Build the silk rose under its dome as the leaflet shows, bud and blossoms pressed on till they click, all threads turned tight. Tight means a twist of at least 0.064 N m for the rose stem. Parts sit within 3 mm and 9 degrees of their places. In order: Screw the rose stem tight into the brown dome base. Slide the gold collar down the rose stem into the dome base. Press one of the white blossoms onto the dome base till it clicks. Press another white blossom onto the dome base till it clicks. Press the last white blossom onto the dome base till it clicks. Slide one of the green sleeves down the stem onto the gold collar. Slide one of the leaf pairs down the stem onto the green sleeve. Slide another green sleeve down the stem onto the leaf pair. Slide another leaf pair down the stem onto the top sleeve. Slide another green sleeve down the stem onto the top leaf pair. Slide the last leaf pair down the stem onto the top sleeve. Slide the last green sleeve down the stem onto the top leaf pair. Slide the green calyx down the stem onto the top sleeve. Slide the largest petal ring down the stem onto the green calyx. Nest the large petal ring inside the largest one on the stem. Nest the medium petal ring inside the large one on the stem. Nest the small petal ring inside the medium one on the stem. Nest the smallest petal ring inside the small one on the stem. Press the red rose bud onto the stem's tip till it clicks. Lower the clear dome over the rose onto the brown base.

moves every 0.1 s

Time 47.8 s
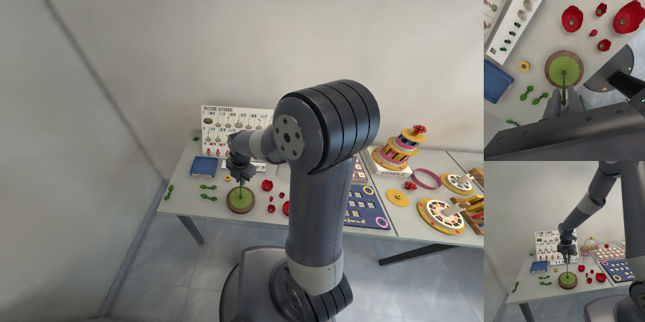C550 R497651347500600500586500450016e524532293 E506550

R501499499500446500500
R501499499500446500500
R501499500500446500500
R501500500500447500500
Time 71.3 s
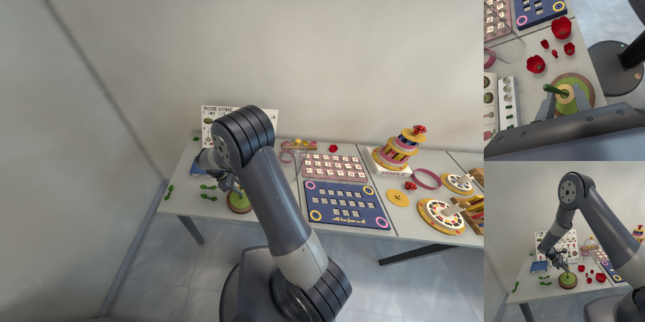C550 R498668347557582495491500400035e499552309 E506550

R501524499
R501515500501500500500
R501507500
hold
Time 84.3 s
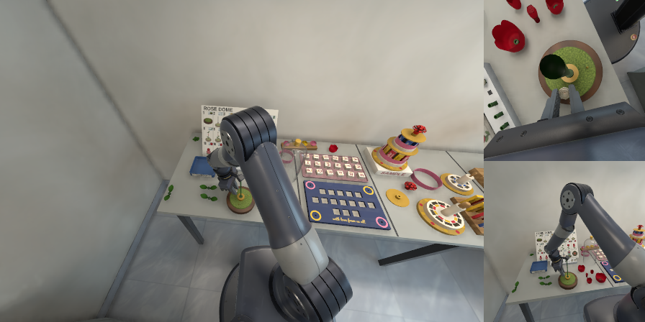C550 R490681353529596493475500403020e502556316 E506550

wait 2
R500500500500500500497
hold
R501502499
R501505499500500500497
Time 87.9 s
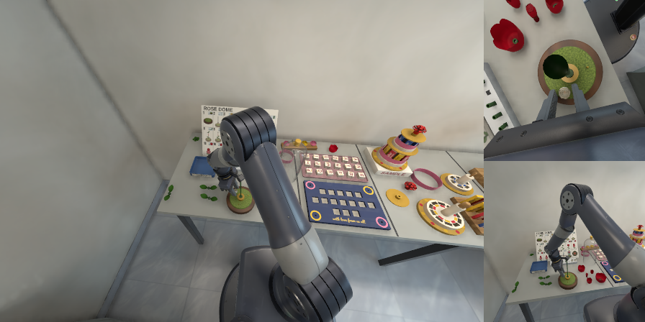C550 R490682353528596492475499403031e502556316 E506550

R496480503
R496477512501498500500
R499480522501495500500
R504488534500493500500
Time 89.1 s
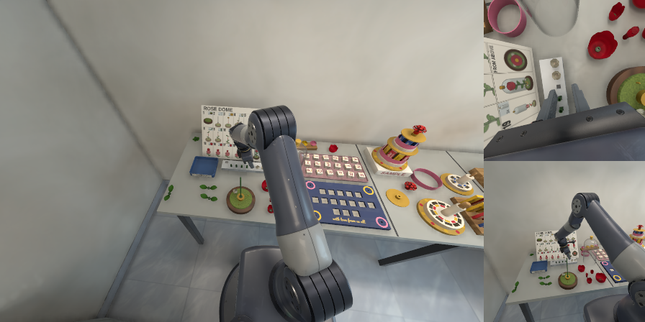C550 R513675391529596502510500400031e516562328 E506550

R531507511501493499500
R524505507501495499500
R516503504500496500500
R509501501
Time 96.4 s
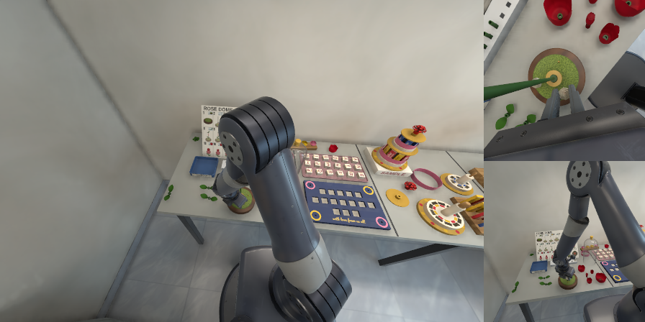C550 R495678338520596522574500433020e505543301 E506550

R501508499
R501506499
R501506499
hold
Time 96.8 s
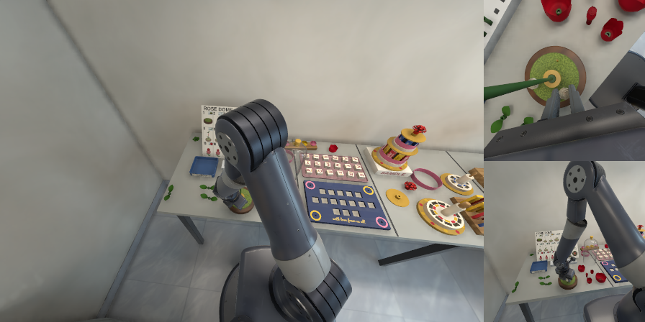C550 R495681338520596522574500433020e503545303 E506550

R501501500
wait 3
R501499500500500500497
hold
R501502499500500500497
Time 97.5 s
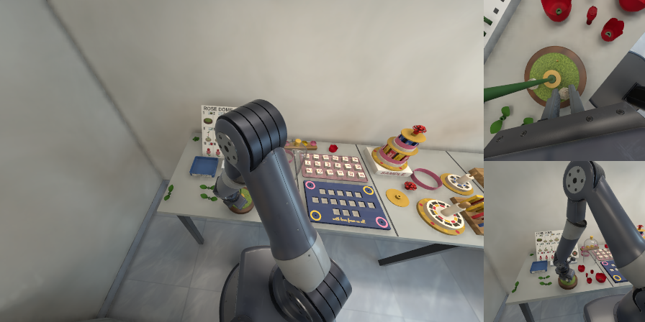C550 R495681338520596522574500433019e503545303 E506550

R500505499500500500497
R500507500
R500507500
R500507500
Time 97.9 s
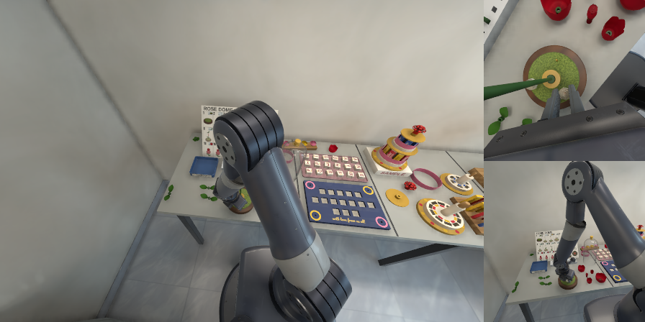C550 R495683338520595522574500433020e501546304 E506550

hold
R501503500
R501500500
hold
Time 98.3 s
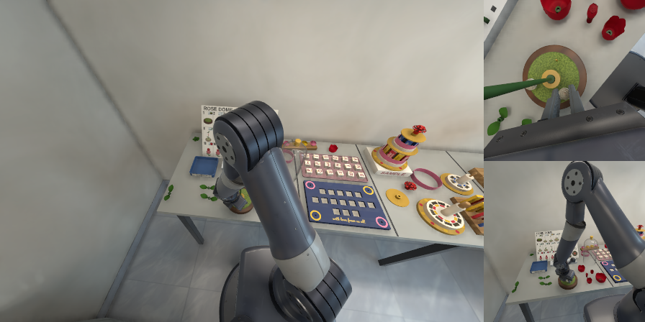C550 R495683338520595522574500433019e502546304 E506550

R501499500500500500497
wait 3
R500498500500500500496
R500496500500500500509
hold
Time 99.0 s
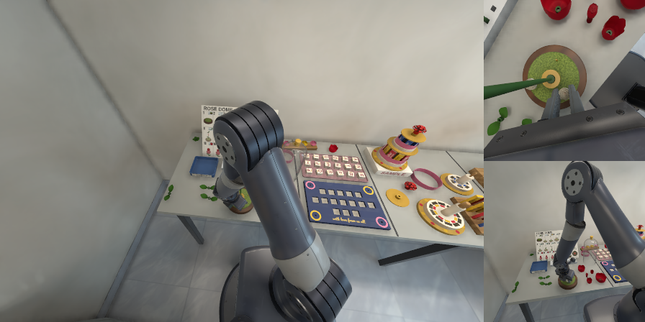C550 R495683338520596522574500433019e502546304 E506550

hold
R501497499500500500509
R501498499500500500509
R501498499500500500509
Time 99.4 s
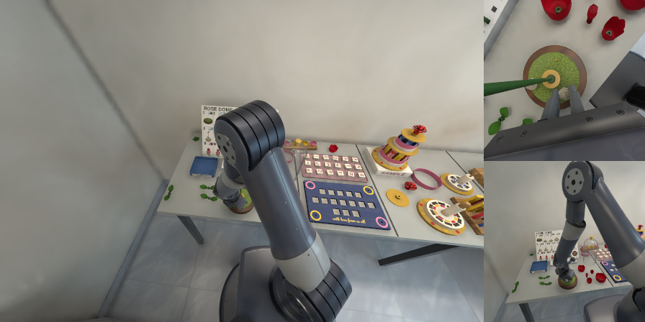C550 R495682338520596522574500433020e502546304 E506550

hold
R501498500501500500509
hold
R500498500500500500509
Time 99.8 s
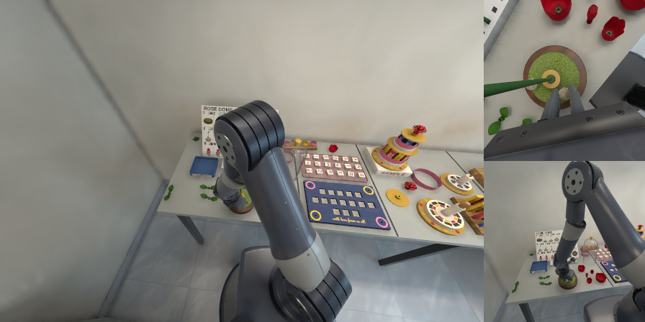C550 R495682338520595522574500433020e502546304 E506550

hold
hold
R501498499500500500511
hold
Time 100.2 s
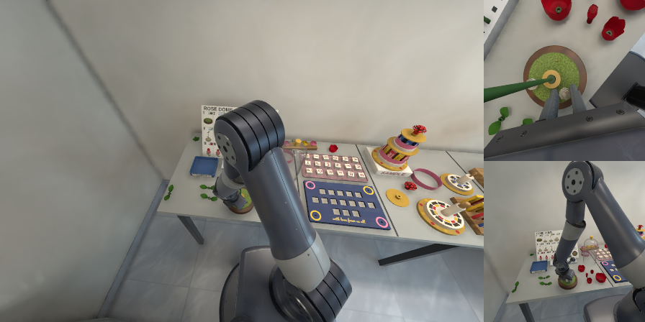C550 R495682338520596522574500433028e502546304 E506550

hold
hold
hold
hold
R499488497
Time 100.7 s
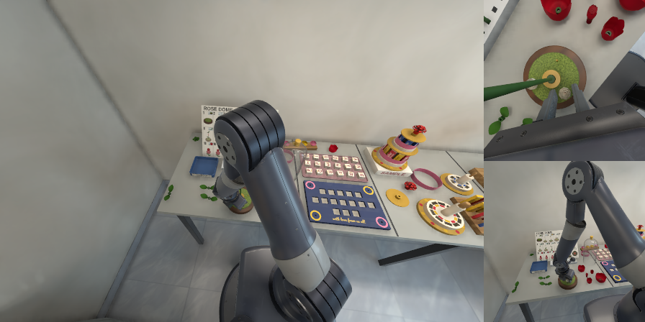C550 R495682338520596521574499433031e502546304 E506550

R495477496
R487473503
R479474514
R471477524
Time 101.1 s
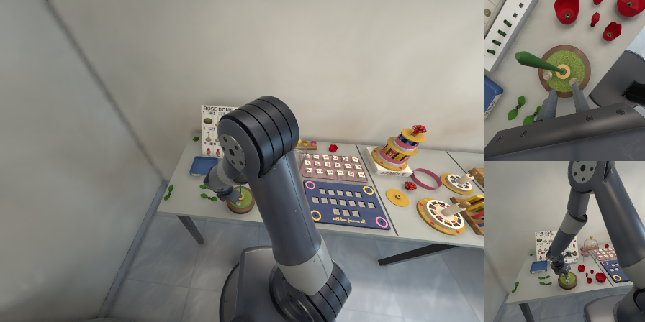C550 R489672340520596522574500433031e505541298 E506550

R467482532
R470485539500500501500
R480485542
R501488542
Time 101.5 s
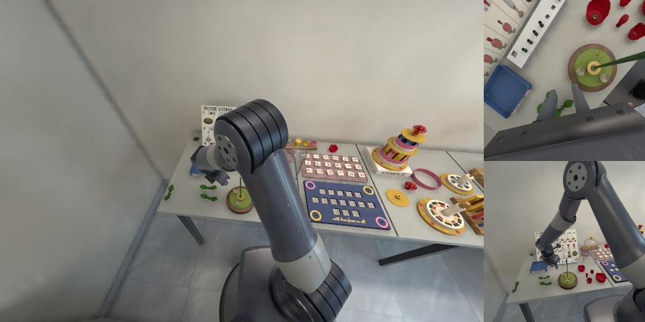C550 R476664359520596521574500433031e503544302 E506550

R521493540
R535498536
R542502530
R544506526
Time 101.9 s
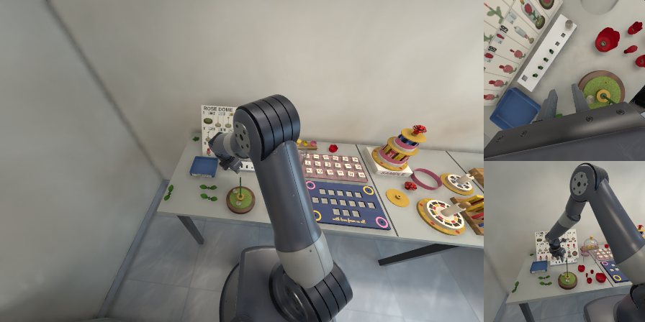C550 R491664374519596521574500433031e509546309 E506550

R545509525
R545512525
R544514524
R544517523
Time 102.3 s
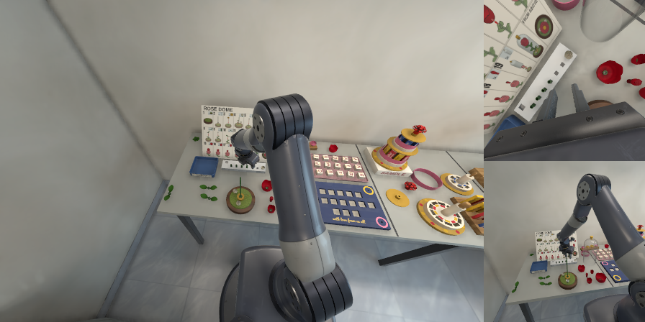C550 R510670385519596521574500433031e518550318 E506550

R542517522
R538515520
R533513517
R524509512
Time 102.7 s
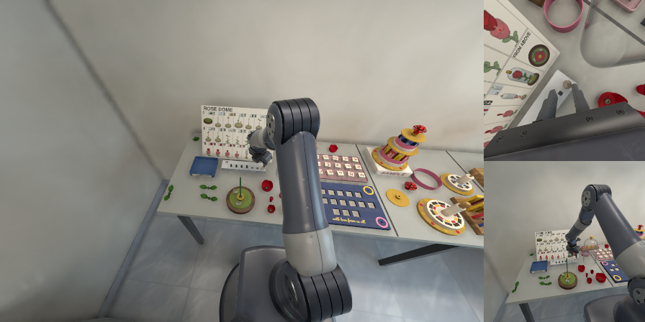C550 R526677394519596521574500433031e526556326 E506550

R516506508
R509503504
hold
hold
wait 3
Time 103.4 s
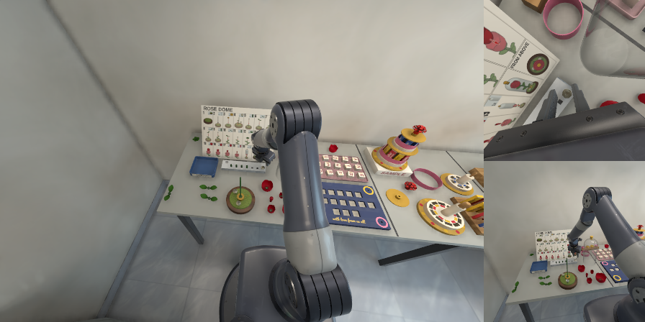C550 R529678396519596522574500433031e528558328 E506550

hold
hold
hold
R500499498
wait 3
R498506497
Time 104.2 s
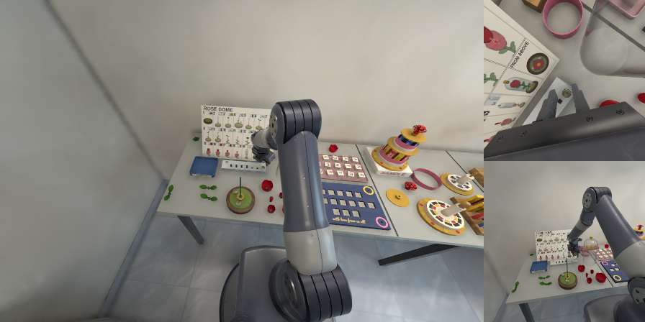C550 R528678396519596522574500433031e528558328 E506550

R496513495
R496517495500500499500
R498515497
R499512498
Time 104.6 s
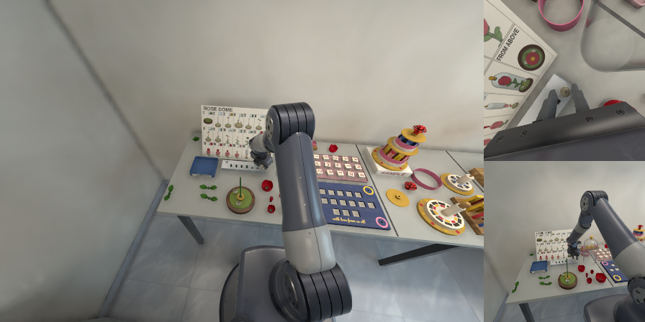C550 R527685394520596522574500433031e526561330 E506550

R501509498
R501505499
hold
hold
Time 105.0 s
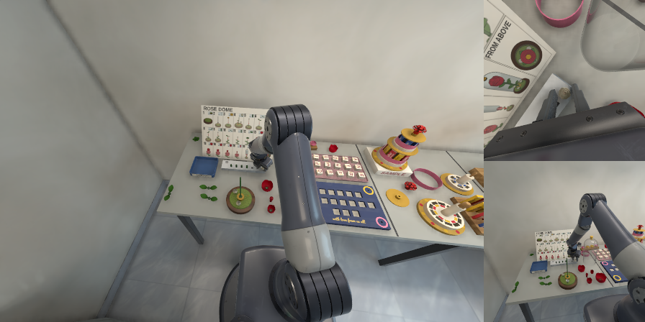C550 R527688394520596522574500433031e526563331 E506550

R500499499
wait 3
R501499499500500500497
R501499499500500500496
hold
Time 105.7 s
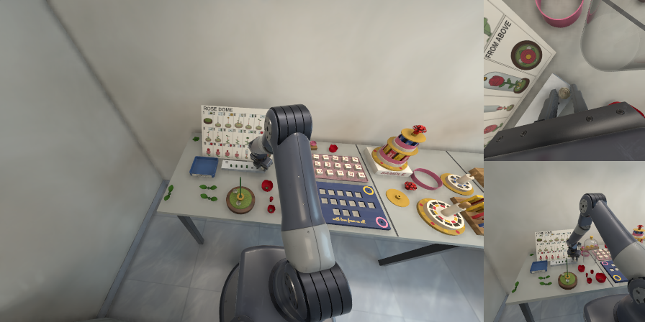C550 R527687394520596522574499433027e526563331 E506550

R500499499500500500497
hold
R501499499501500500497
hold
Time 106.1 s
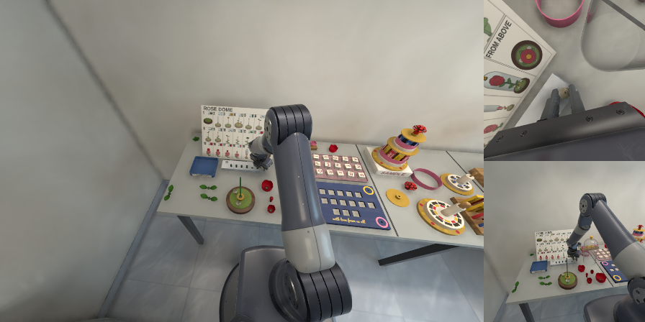C550 R527687394520595522574500433021e526563331 E506550

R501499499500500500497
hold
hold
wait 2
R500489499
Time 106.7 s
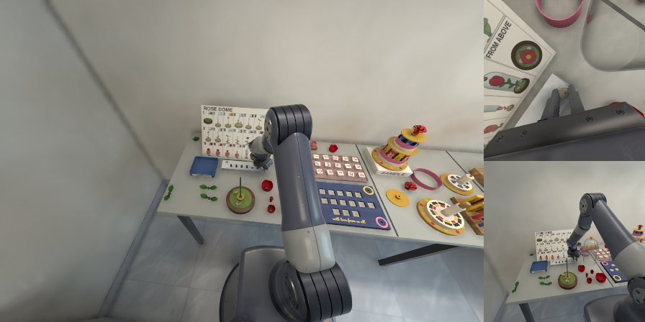C550 R527687394520595522574500433019e526563331 E506550

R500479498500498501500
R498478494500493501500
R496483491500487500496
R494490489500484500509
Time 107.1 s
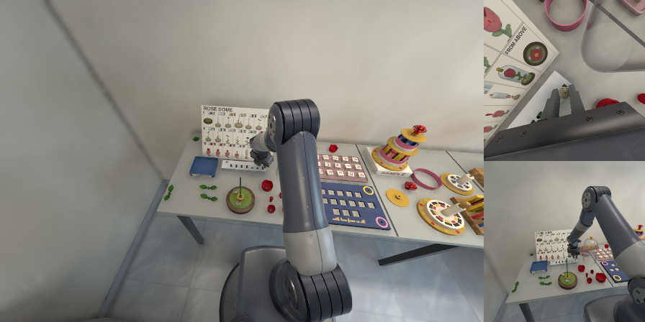C550 R526679392517596524581500441020e527556327 E506550

R494495487500483500500
R494498487500482500500
R493498487500482500500
R493498487500483500500
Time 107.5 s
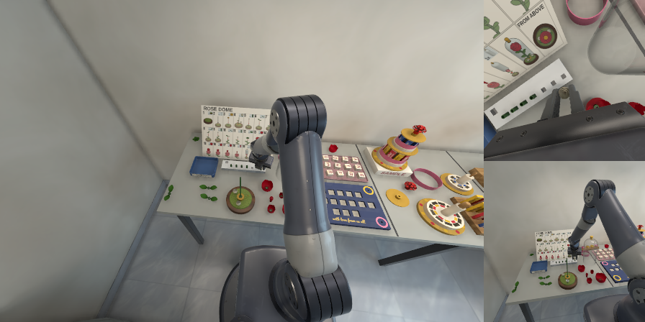C550 R523678387511596527594500465020e527552323 E506550

R494498487500482500500
R494499487500482500500
R494499488500483501500
R494499487500483501500
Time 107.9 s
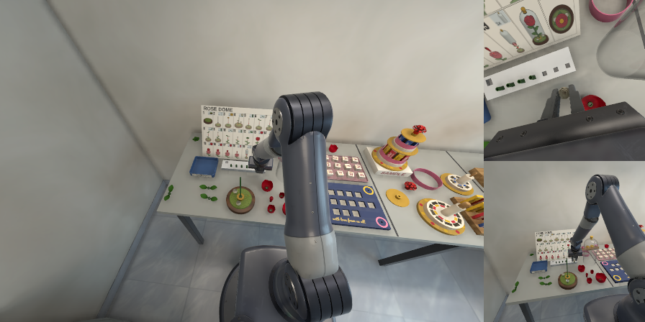C550 R520678381503596529600500491020e528549320 E506550

R494498486500482500500
R493498487500482500500
R493498486500482500500
R493498486500482500500
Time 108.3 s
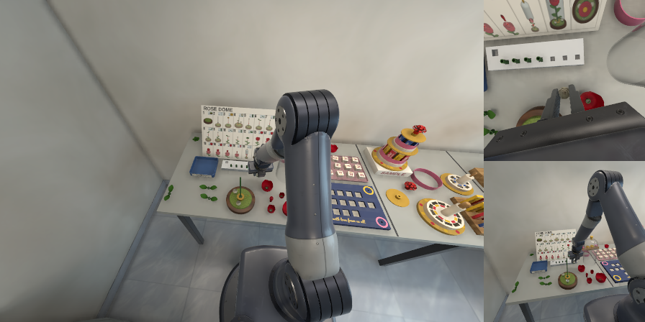C550 R517677376495596529598500518020e529547318 E506550

R493498487500482500500
R493499486500482500500
R494499486500482501500
R494499486500482501500
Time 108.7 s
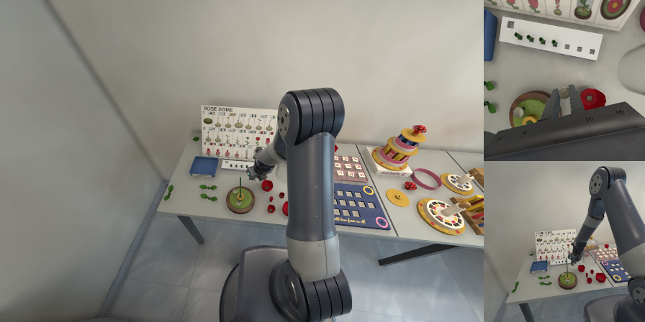C550 R514677370487596527590500544020e530545316 E506550

R493498486500482500500
R493498486500481500500
R494498486500482500500
R494499486500482500500
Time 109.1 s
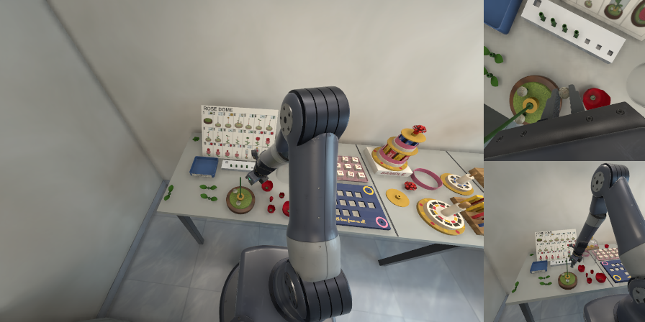C550 R511676364480596522575500566020e530544314 E506550

R494499486500482500500
R494498486500482500500
R494498485501482500500
R494499485501482500500
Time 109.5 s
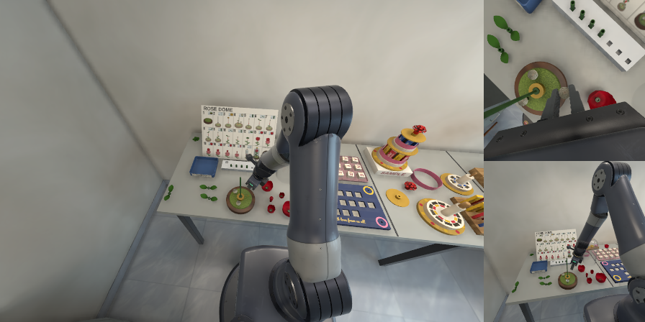C550 R508676358475595516554500584020e530543313 E506550

R494499486500482500500
R494498486500482500500
R495498486500483500500
R496499488500486500500
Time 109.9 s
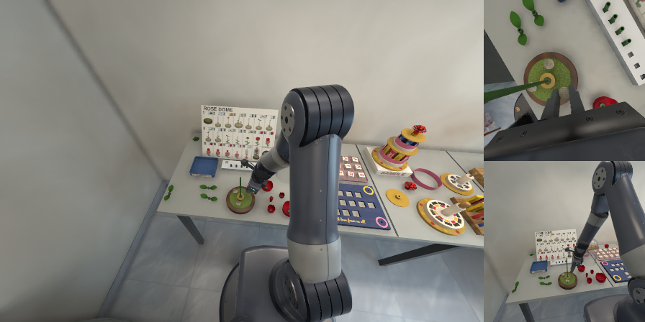C550 R506675352472595509530499595020e530542312 E506550

R497499491500490500500
R499499495500495500500
hold
hold
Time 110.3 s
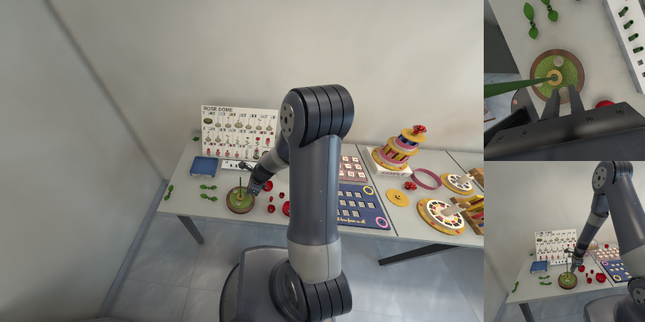C550 R505675350471596507520499598020e529542311 E506550

hold
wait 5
R501505500
R502510499
R501510499
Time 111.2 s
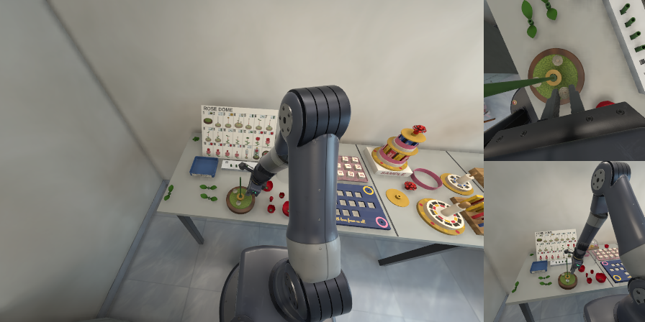C550 R505677350471596506521500598020e529543313 E506550

R501508500
R500507500
R501506499
R501503499
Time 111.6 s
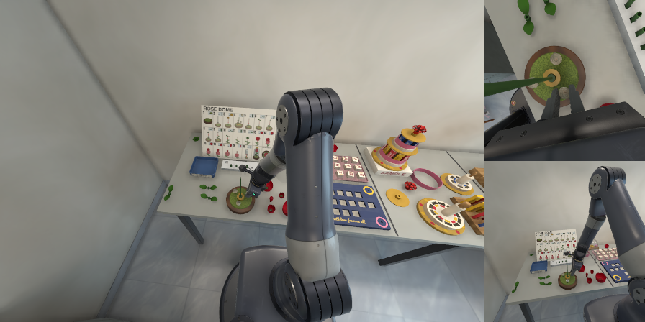C550 R505681350471596506520500598020e529545316 E506550

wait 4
R500499499500500500506
R500500499
R501503500
R501505500
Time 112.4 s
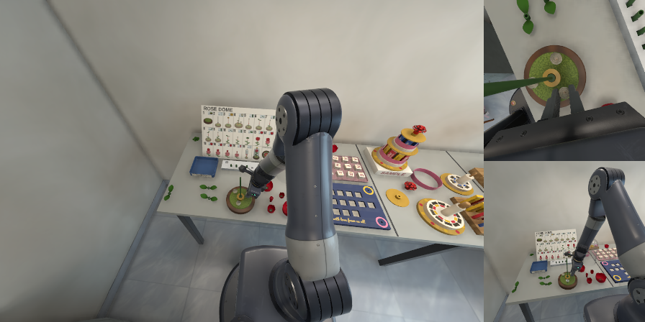C550 R505682350471596506521500598019e529546317 E506550

R501506499
R501507500
R501507500500500500500
hold
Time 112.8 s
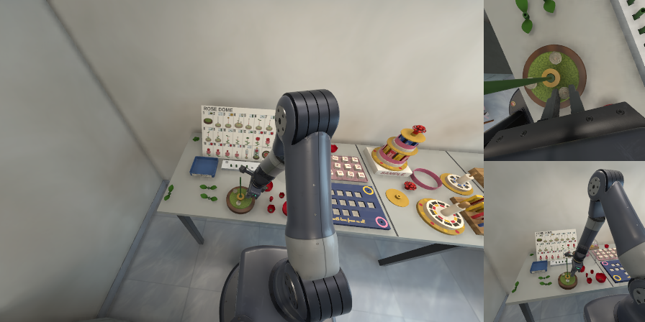C550 R505683350470595507521500598019e529547318 E506550

R500503500
R500500500
hold
R501499500
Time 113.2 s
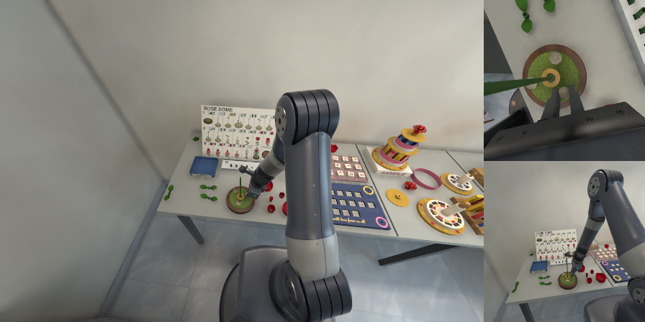C550 R505683350471595506520500598019e529547318 E506550

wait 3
R501498500500500500509
R500497500
R500496500500500500509
R501496499500500500509
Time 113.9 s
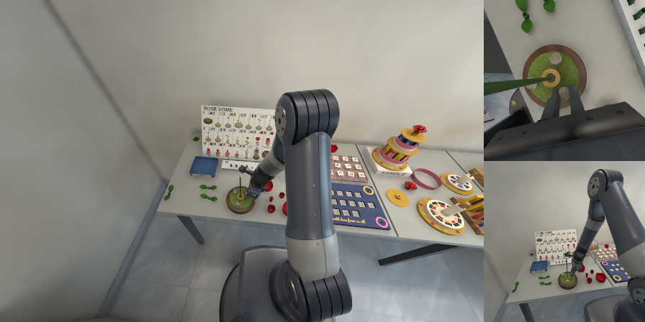C550 R505683350471596506520500598020e528547317 E506550

R501497499501500501509
R501498499501500501509
R501498499500500500500
R501498499500500500509
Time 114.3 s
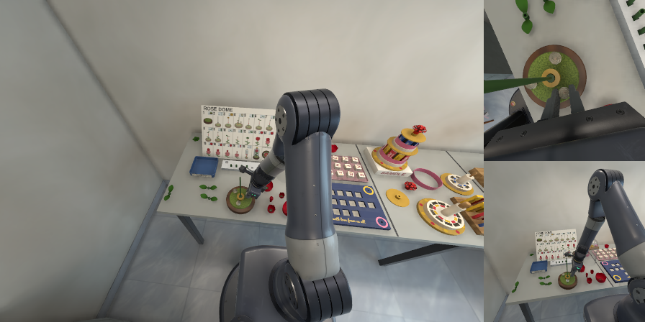C550 R505683350471595506521500598020e529547317 E506550

R501498499500500500500
hold
R501497499500500500509
hold
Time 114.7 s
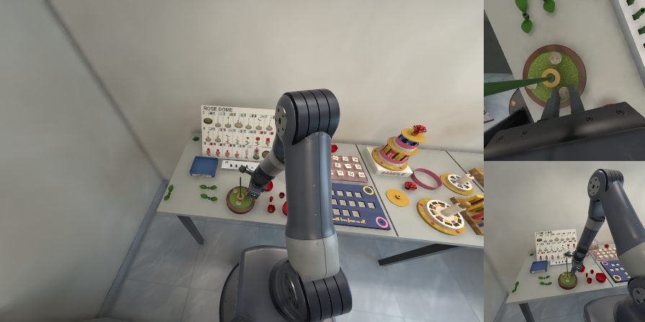C550 R505683350471595506521500598020e529546317 E506550

R501498499500500500509
hold
R500498499500500501511
hold
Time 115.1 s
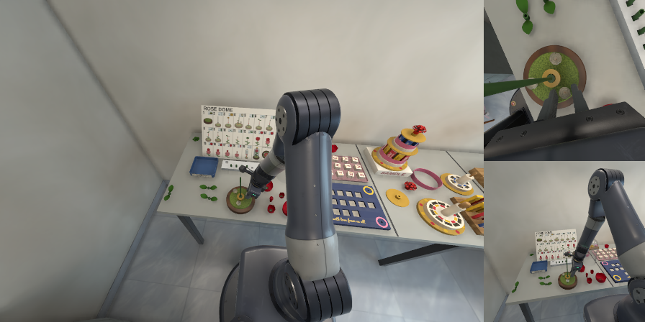C550 R505682350470595506521500598031e529546317 E506550

R501499499500500500500
hold
hold
hold
R504490498
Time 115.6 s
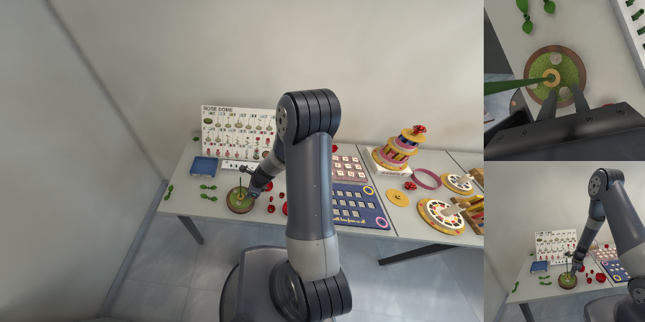C550 R505682350471595506521500598031e529546317 E506550

R507480500500499500491
R507477510500496500500
R506480523500493499500
R503488536500489498500
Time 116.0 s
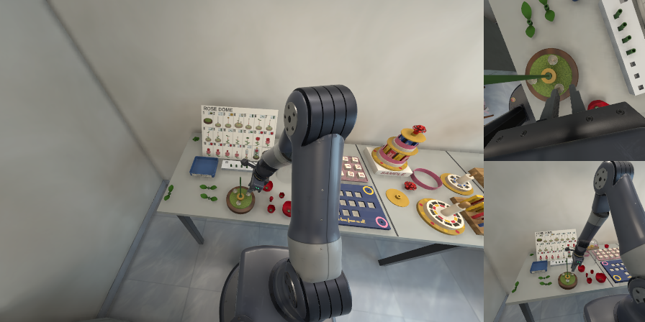C550 R507673355471596505515500599022e532542313 E506550

R498496544500486497500
R491500546499485497500
R484500545500485498500
R477501542501485498500
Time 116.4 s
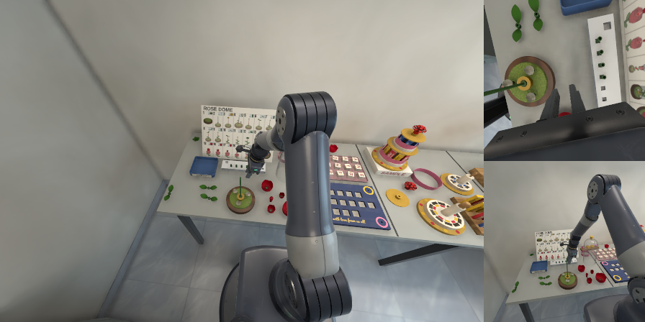C550 R503673374474597498493500600022e529551322 E506550

R472502538501485498500
R467504534501485498500
R466506529501486498500
R468507524501488498500
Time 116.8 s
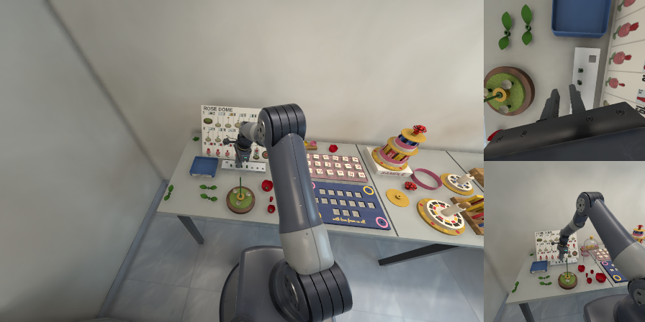C550 R489675389479598493470501595022e520563330 E506550

R472507518501489499500
R479505512501492500500
R486503508501495500500
R493501503
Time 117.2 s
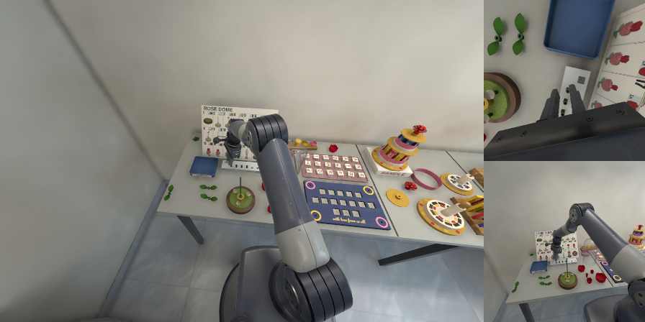C550 R479678396482598491458501591022e514573334 E506550

R498500501501499500500
hold
hold
hold
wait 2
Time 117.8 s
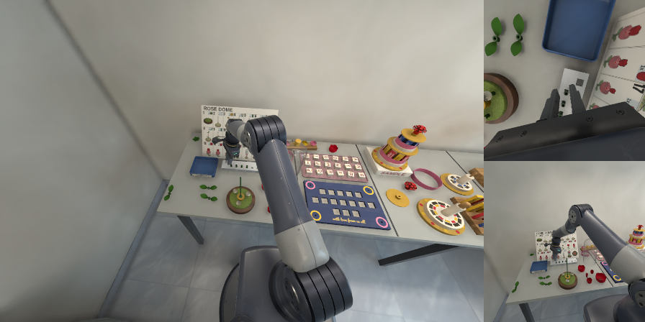C550 R478678396482598491458500591022e514573334 E506550

R506506500
R510513501
R508516501
R505515500
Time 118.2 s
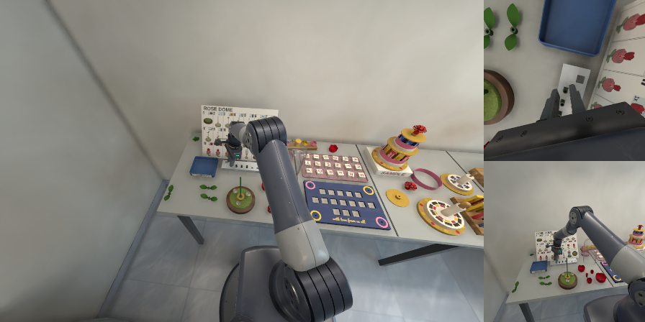C550 R481683397482598491458500591022e514576336 E506550

R503513499
R501509499
R500505499
hold
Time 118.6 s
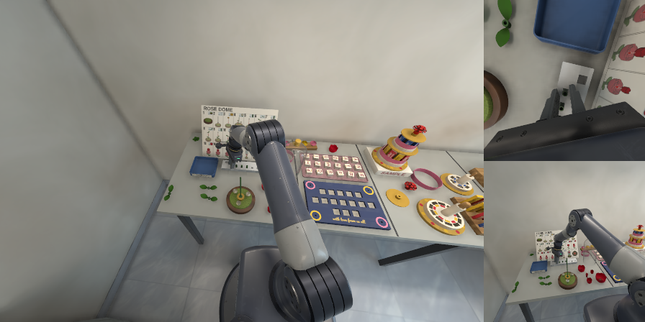C550 R481688397482598491458500591022e514579337 E506550

hold
hold
hold
R501499499500500500497
hold
